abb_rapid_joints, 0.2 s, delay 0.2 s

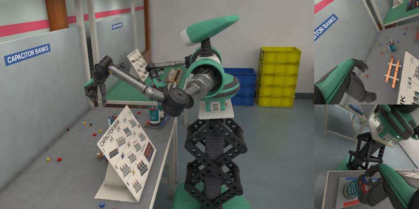R joints 55 70 -55 111 112 -100 -102, 334 -263 140, 1 -1 -100, -79 61 -1, 57, tips 15 11 124, 24 83 126, 6 83 125, -10 43 56, -22 42 51. L joints 73 69 -36 80 97 -89 -31, 519 418 345, 0 -1 -100, -76 65 -1, 73, tips 15 -3 125, 24 -91 126, 6 -91 126, -10 -40 66, -21 -39 59. Torso joints 265. Base. Camera 39 1565 784, 17 -92 -36, -99 -17 -3
T_ROB_R: MoveAbsJ [55.5,69.8,-55.3,111.1,111.7,-100.2,-101.8], vmax, fine, tool0;
T_ROB_R: g_MoveTo 56.7;
T_ROB_R: Set_thumb [15.5,11.3,124.4];
T_ROB_R: Set_index [24.1,83.1,125.6];
T_ROB_R: Set_middle [5.9,82.9,125.3];
T_ROB_R: Set_ring [-10.1,43.4,55.9];
T_ROB_R: Set_little [-21.8,41.7,51.2];
T_ROB_L: MoveAbsJ [73.4,69.3,-36.3,80.4,96.9,-88.7,-31.1], vmax, fine, tool0;
T_ROB_L: g_MoveTo 73.0;
T_ROB_L: Set_thumb [14.9,-2.8,124.7];
T_ROB_L: Set_index [24.1,-90.7,125.6];
T_ROB_L: Set_middle [5.9,-90.9,125.5];
T_ROB_L: Set_ring [-9.8,-40.5,65.9];
T_ROB_L: Set_little [-21.1,-39.5,58.9];
Set_torso [264.7];
Set_base [0.0,0.0,0.0];

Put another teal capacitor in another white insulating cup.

T_ROB_R: MoveAbsJ [57.8,66.6,-58.0,110.2,109.3,-105.5,-108.9], vmax, fine, tool0;
T_ROB_R: g_MoveTo 41.6;
T_ROB_R: Set_thumb [15.5,41.3,118.4];
T_ROB_R: Set_index [22.8,67.6,123.7];
T_ROB_R: Set_middle [6.3,67.5,121.5];
T_ROB_R: Set_ring [-10.3,43.6,55.6];
T_ROB_R: Set_little [-21.1,40.8,52.0];
T_ROB_L: MoveAbsJ [73.2,69.3,-36.3,80.5,97.0,-88.7,-31.1], vmax, fine, tool0;
T_ROB_L: g_MoveTo 72.8;
T_ROB_L: Set_thumb [15.0,-3.1,124.7];
T_ROB_L: Set_middle [5.9,-91.0,125.5];
T_ROB_L: Set_ring [-9.9,-40.5,65.9];
T_ROB_L: Set_little [-21.6,-39.5,58.3];
